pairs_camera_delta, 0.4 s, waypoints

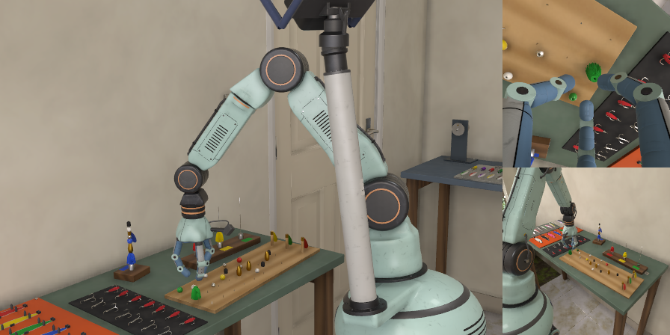R -141 267 1586, 3 98 21, -64 18 -75, 31, tips 0 -23 146, 20 11 147, -20 12 146. Base. Camera 679, -2 -98 -22

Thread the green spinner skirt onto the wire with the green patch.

position x=-1 y=+11 z=-8 rotation rx=-0.1 ry=+0.0 rz=+0.1 grip=+1 thumb thumb_x=+0 thumb_y=+0 thumb_z=+0 index index_x=+0 index_y=+0 index_z=+0 middle middle_x=+0 middle_y=+0 middle_z=+0
